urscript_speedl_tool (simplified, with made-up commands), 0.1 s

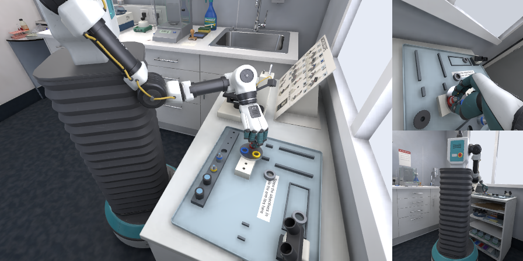R 191 495 520, -1 100 0, 30 0 -96, 12, tips 11 33 124, 24 60 125, 6 61 125, -10 41 62, -21 39 56. Base. Camera 1382, -2 65 76, 100 3 0

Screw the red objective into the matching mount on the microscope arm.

speedl(in_tool([0.000, 0.000, 0.000, 0.06, -0.03, 1.29]), a=5)
rq_move(255)
set_thumb([-0.002, 0.019, -0.009])
set_index([0.000, -0.011, 0.000])
set_middle([0.001, -0.009, -0.009])
set_ring([0.000, -0.001, -0.015])
set_little([0.000, 0.010, -0.010])
set_base([0.000, 0.000, 0.00])
